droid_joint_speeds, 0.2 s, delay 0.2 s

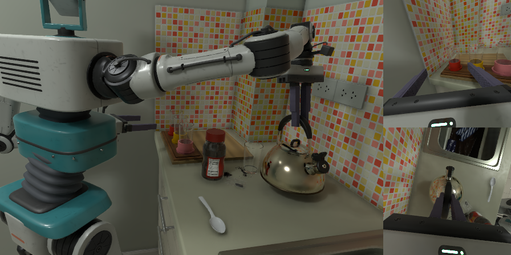R joints 136 71 -127 75 -90 110 130, 388 -598 230, -17 -18 -97, -73 69 1, 21. L joints -6 26 -49 131 133 42 55, 436 26 99, 92 -36 -13, -36 -93 -1, 128. Torso joints 387. Base. Camera -403 -654 437, 84 45 -32, 48 -87 5

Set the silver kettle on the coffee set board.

[0.06, -0.15, 0.11, -0.09, -0.04, 0.03, -0.72, 1.00, 0.00, 0.00, 0.00, 0.00, 0.00, 0.00, 0.00, 0.00, 0.000, 0.000, 0.000, 0.00]
